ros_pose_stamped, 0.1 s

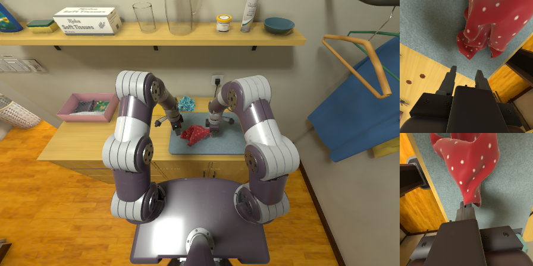R 448 -76 1003, 0 0 -100, 100 0 0, 2. L 465 140 1004, 0 0 -100, -93 -36 0, 46. Base. Head 0 57. Camera 13 0 1679, 54 0 -84, 0 -100 0
right_pose: {position: {x: 0.4485, y: -0.0760, z: 1.0030}, orientation: {x: 0.707, y: 0.707, z: 0.001, w: 0.002}}
right_gripper: {position: 0.0020}
left_pose: {position: {x: 0.4649, y: 0.1395, z: 1.0038}, orientation: {x: 0.824, y: -0.566, z: 0.002, w: 0.001}}
left_gripper: {position: 0.0462}
base: {forward: 0.0000, left: 0.0000, turn_left: 0.000}
head: {pan: 0.001, tilt: 1.000}

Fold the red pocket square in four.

right_pose: {position: {x: 0.4483, y: -0.0761, z: 1.0031}, orientation: {x: 0.707, y: 0.707, z: 0.001, w: 0.002}}
left_pose: {position: {x: 0.4701, y: 0.1317, z: 0.9900}, orientation: {x: 0.779, y: -0.627, z: 0.001, w: 0.001}}
base: {forward: 0.0000, left: 0.0001, turn_left: 0.000}
